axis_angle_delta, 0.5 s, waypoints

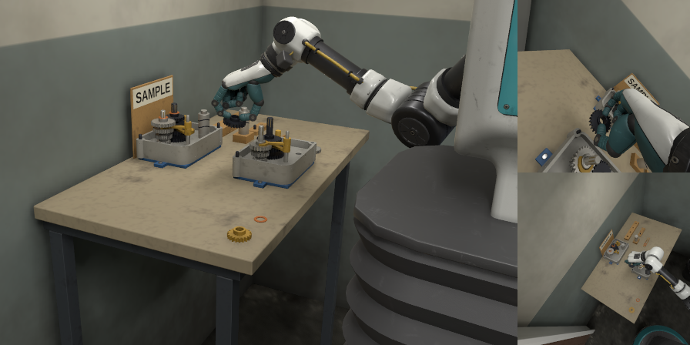R 591 -379 928, 14 1 -99, 92 36 14, 8, tips 18 31 107, 20 62 109, 6 45 63, -10 42 56, -22 42 51. Base. Camera -8 624 1261, 44 -82 -36, -88 -48 4

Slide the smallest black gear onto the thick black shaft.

position: -2.1 -9.9 1.9; rotation: -0.50 -0.81 -0.30 5.6; gripper: 0.0; thumb: 0.1 1.8 -1.0; index: 0.2 -1.8 -1.2; middle: 0.0 0.0 0.0; ring: 0.0 0.0 0.0; little: 0.0 0.0 0.0
base: 0.0 0.0 0.0
